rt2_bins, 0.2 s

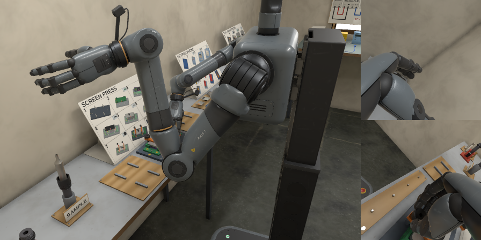R 413 -123 868, 0 -1 -100, -14 99 -1, 16, tips 16 30 123, 25 63 124, 6 63 124, -14 43 56. L 482 431 1347, 98 6 -16, 9 -98 16, 96, tips 17 13 122, 29 -106 123, 6 -107 125, -18 -107 121. Base. Camera -34 919 1545, 34 -81 -48, -93 -37 -3

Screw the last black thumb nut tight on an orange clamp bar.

0 127 128 128 127 129 55 251 128 128 128 128 128 128 128 128 128 128 128 128 128 128 128 128 128 128 0 128 128 128 128 128 128 128 128 128 128 128 128 128 128 128
